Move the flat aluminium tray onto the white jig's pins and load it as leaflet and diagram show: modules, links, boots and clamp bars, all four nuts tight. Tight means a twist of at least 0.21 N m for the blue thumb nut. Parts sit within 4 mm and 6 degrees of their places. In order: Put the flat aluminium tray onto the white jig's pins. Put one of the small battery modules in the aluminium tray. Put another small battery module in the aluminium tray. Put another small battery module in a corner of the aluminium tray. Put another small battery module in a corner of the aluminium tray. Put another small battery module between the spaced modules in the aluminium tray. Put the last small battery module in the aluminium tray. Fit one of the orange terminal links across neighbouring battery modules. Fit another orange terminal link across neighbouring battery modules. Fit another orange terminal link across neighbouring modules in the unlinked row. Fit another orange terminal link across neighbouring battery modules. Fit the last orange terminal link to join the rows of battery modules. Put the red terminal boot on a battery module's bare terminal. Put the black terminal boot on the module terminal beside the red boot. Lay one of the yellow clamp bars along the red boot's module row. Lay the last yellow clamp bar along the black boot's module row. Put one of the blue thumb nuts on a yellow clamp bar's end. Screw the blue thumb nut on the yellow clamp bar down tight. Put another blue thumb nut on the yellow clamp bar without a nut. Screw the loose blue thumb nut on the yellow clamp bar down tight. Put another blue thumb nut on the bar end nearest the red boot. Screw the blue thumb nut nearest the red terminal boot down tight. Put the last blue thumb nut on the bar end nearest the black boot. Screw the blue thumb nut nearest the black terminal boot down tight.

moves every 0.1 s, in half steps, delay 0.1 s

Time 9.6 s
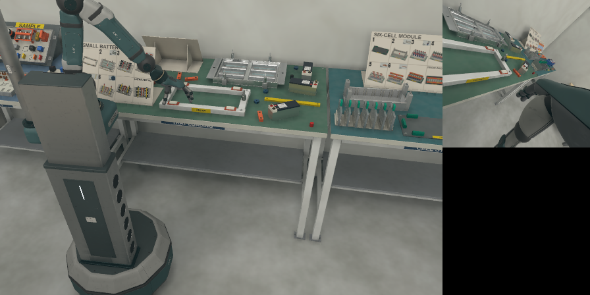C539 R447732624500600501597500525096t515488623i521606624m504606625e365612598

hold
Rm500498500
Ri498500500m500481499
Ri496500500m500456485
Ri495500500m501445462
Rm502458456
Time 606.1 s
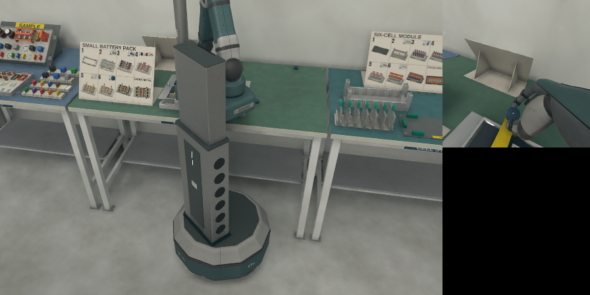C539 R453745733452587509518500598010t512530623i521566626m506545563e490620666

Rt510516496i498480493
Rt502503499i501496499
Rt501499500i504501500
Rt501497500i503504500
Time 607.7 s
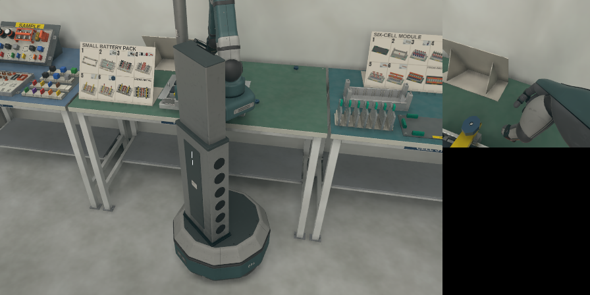C539 R477741740459590515533499594026t515519624i516576625m506543574e499618663

R608514531499518490500
R608516531498518492500
R608514531498518492500
R608516531497516490500
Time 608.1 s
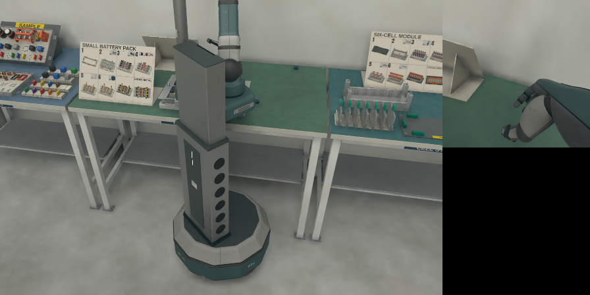C539 R496744746466592518544498590026t515519624i516576625m506543574e504619667

R610514531497516490500
R610514531497514492500
R610514531497514492500
R608516529497514492500
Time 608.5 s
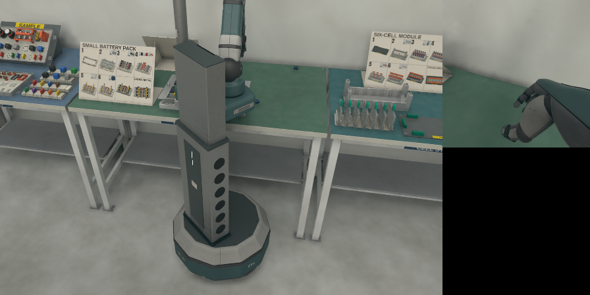C539 R521747754474595519554498584026t515519624i516576625m506543574e513623674

R608516529497512492500
R608514529497510492500
R608514531497510492500
R608514531494510494500
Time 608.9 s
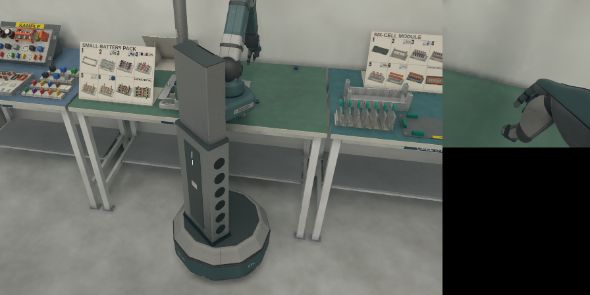C539 R543751761481597518561498579026t515519624i516576625m506543574e522629680

R608516529494508494500
R606514529496508494500
R606514529496506494500
R606514529494506494500
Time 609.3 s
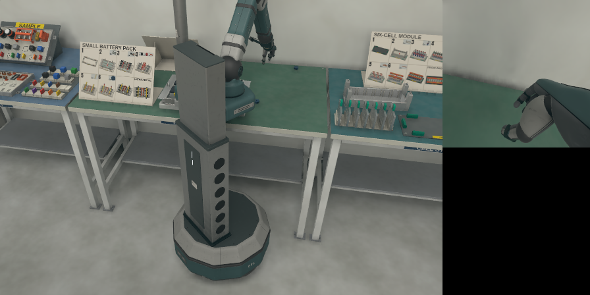C539 R563753767485598515565499576026t515519624i516576625m506543574e530634684

R604514529494504494500
R604514529494504494500
R604514529494504494500
R600514528
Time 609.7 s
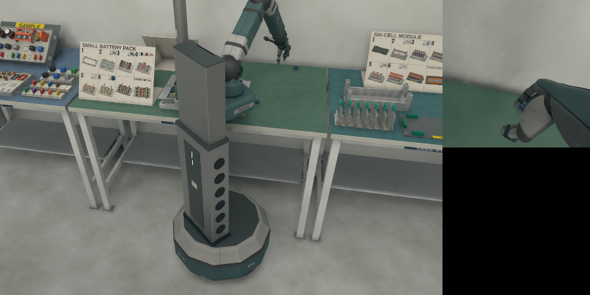C539 R588757774490599510568500574026t515519624i516576625m506543574e542647689

R589512524496502496500
R567510518496500496500
R545506511
R522502503
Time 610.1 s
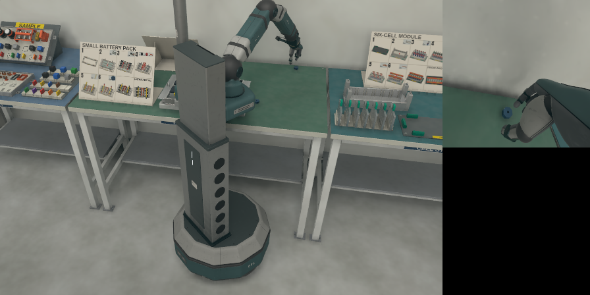C539 R602759778492599507568501573026t515519624i516576625m506543574e548655692

hold
hold
R500500500
hold
hold
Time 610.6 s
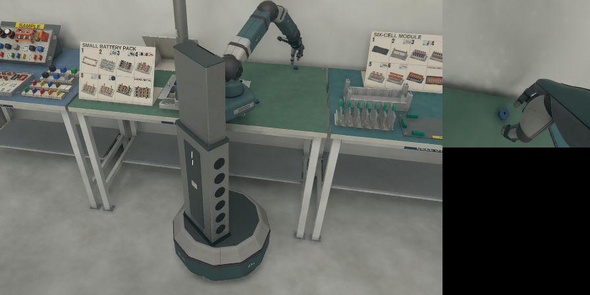C539 R604759779492599507568500573026t515519624i516576625m506543574e549657692

R502500502
hold
R500500500
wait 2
R507518508502504502500
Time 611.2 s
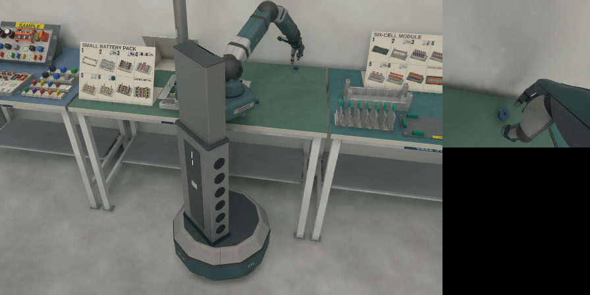C539 R604759779493599507568500573026t515519624i516576625m506543574e549657692

R515536519506510504500
R517548521506510506500
R513548519504508504500
R507542510
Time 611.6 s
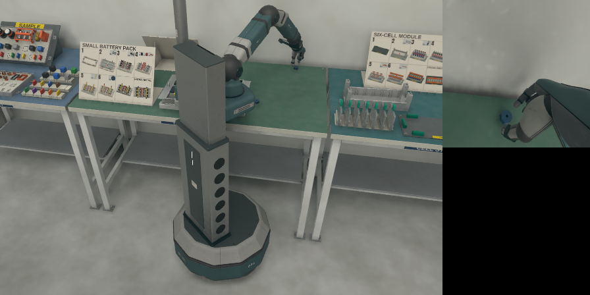C539 R607767783490599510573501569026t515519624i516576625m506543574e552667696

R504532502502502500500
R502518500
hold
hold
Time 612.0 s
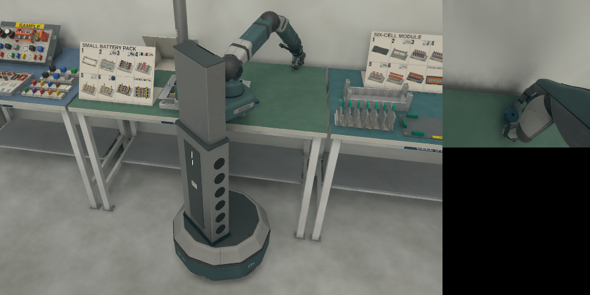C539 R608773784489599511574500568026t515519624i516576625m506543574e553671697

Rt500506500i499495500
Rt500511500i499489500
Rt501504500i500494500
Rt501505499i501496499m500500499
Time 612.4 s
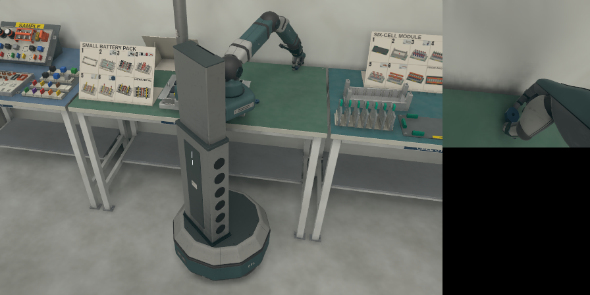C539 R608773784489599511573500568014t515526624i515568625m506543574e553671697

Rt501509498i502492498m500500497
Rt501514497i502488497
Rm500500497
Rm500500497
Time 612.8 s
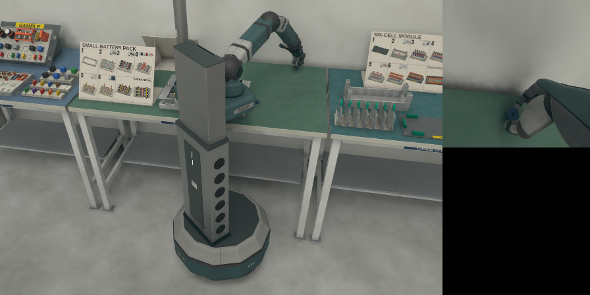C539 R608773784489599511573500568011t515528624i516567625m507543571e553671697

Rm500500497
Rm500500497
Rm500500497
R498496498
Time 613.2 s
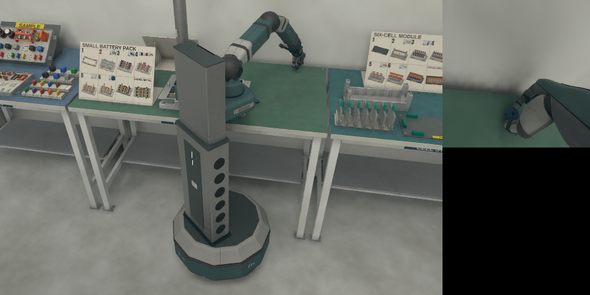C539 R608773784489599511573500568011t515529624i516567625m507544567e553671697

R494472496m500500497
R485448489
R462444472500498500500
R439450456500496500500m500501498
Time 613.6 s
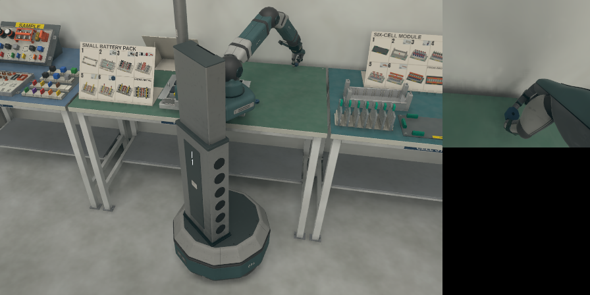C539 R603765780489599512573500568011t515529624i516567625m507544564e550661694

R427452449500494500500
R423452447498494500500
R425454447498494502500
R425454449498494502500
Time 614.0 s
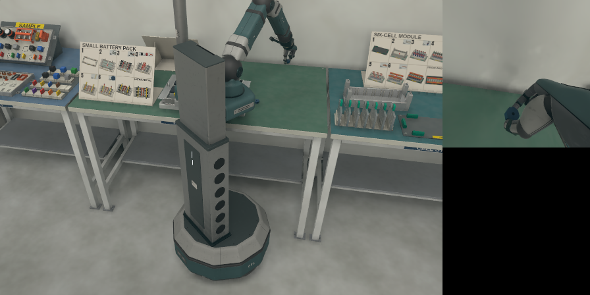C539 R588754769489599512570499571012t515529624i516567625m507545563e541642686

R423454449498492502500
R423454449498492500500
R423454449498492502500
R423454449498492502500
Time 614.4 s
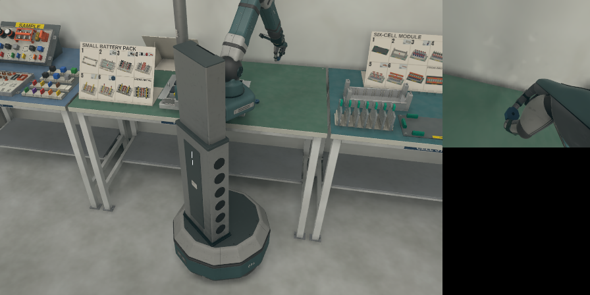C539 R573745759489599511567499575012t515529624i516567625m507545563e534632678

R423454449500492502500
R423454449500492500500
R427456451498490500500
R433460456498490502500
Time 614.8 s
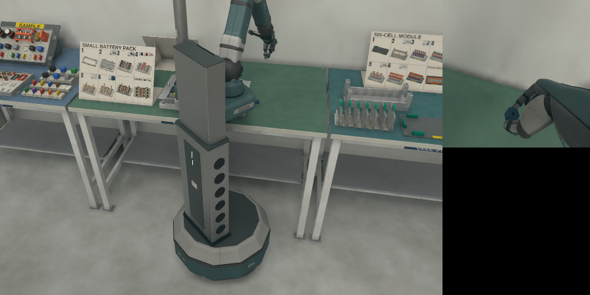C539 R556734746488599510561499579012t515529624i516567625m507545563e521619662

R444468464498492502500t502511497
R459476475
R479488489
hold
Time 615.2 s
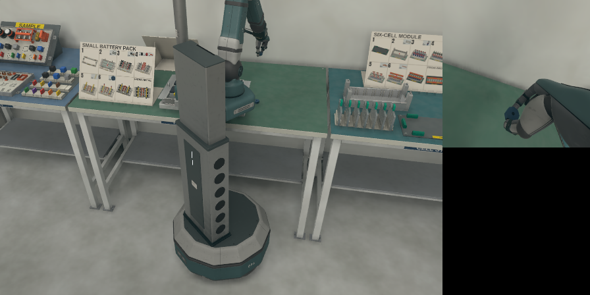C539 R547729740487599510558499581012t516529624i516567625m507545563e516615654

R498500502498498500500
hold
R498500500500500500500
hold
B496500501
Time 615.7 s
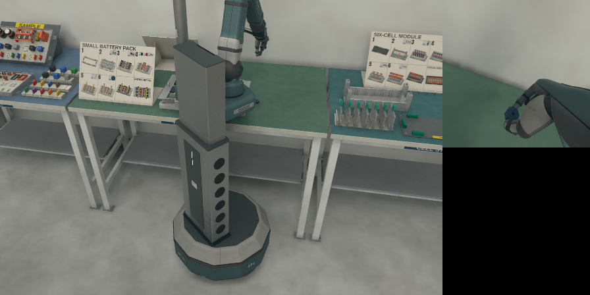C539 R547729740487599509558500582012t516529624i516567625m507545563e515615653

B488500502
B478500504
B470500505
B462500507
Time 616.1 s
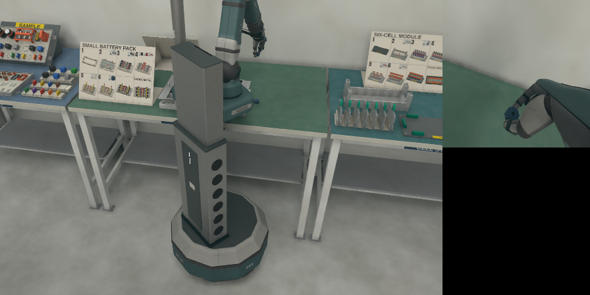C539 R541729737487599509557500582012t516529624i516567625m507545563e508615648

B455500508
B449500509
B443499510
R500498500 B438499512
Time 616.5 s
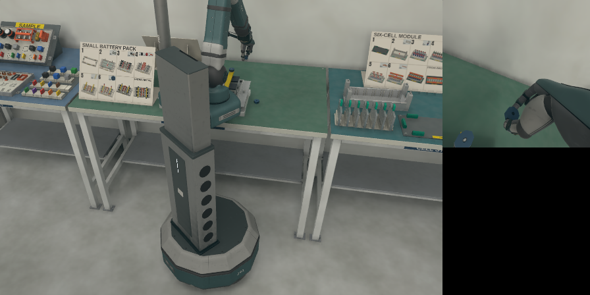C539 R522729725487599508555500583012t516529624i516567625m507545563e490615635

B434499510
B432499510
B431499511
B431499511
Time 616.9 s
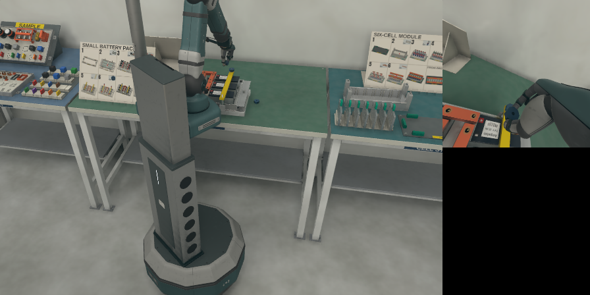C539 R499729710487599508553500585012t516529624i516567625m507545563e473615621

B431499511
B433499511
B436499510
B440499509
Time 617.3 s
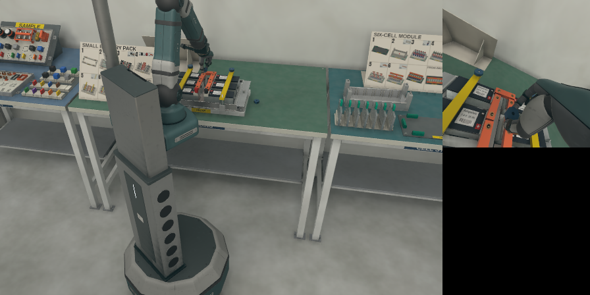C539 R472729692486599508549500587012t516529624i516567625m507545563e449615602

B445500509
B452500508
B459500508
B467500506
